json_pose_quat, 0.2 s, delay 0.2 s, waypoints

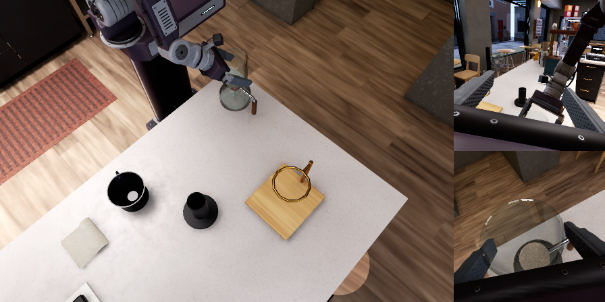R 396 -4 1057, 22 67 -71, 95 -31 0, 110. L 363 127 1297, 37 -93 -7, -92 -36 -17, 110. Camera 877 -487 1849, -34 29 -90, 70 71 -4
{"right": {"position": [0.396, -0.004, 1.057], "rotation": [0.225, -0.747, -0.543, -0.311], "gripper": 0.110}, "left": {"position": [0.363, 0.127, 1.297], "rotation": [0.334, 0.569, -0.459, 0.595], "gripper": 0.110}}

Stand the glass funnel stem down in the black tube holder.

{"right": {"position": [0.395, -0.004, 1.057], "rotation": [0.226, -0.748, -0.542, -0.308], "gripper": 0.071}, "left": {"position": [0.363, 0.127, 1.298]}}
